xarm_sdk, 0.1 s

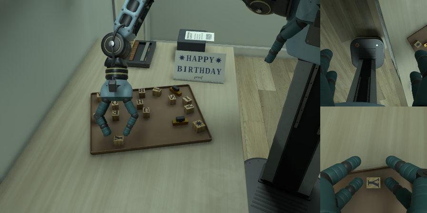R 514 -468 66, 54 30 -79, 48 -88 0, 34, tips 19 -25 131, 19 25 131, -19 25 131, -19 -25 131. L 404 -80 326, 0 0 -100, 0 -100 0, 112, tips 19 66 131, 19 -66 131, -19 -66 131, -19 66 131. Base. Camera 1010 -82 629, -70 -37 -61, -47 88 1
right.set_servo_cartesian([513.5, -468.3, 65.6, 179.9, -38.2, 28.7])
right.set_gripper_position(260)
right.move_thumb(18.7, -25.3, 130.8)
right.move_index(18.6, 25.0, 131.0)
right.move_middle(-18.6, 25.0, 131.1)
right.move_ring(-18.6, -24.7, 130.7)
left.set_servo_cartesian([403.8, -79.9, 326.4, -179.9, 0.1, 0.0])
left.set_gripper_position(850)
left.move_thumb(18.6, 66.1, 131.0)
left.move_index(18.6, -66.1, 131.0)
left.move_middle(-18.6, -66.1, 131.0)
left.move_ring(-18.6, 66.1, 131.0)
base.move(0.0, 0.0, 0.0)

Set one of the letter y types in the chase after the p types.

right.set_servo_cartesian([513.9, -468.2, 63.2, 179.7, -38.0, 28.8])
right.move_middle(-18.6, 24.3, 130.4)
right.move_ring(-18.6, -24.1, 130.6)
left.set_servo_cartesian([403.8, -80.1, 326.4, -179.9, 0.0, 0.0])
base.move(0.1, 0.1, 0.0)
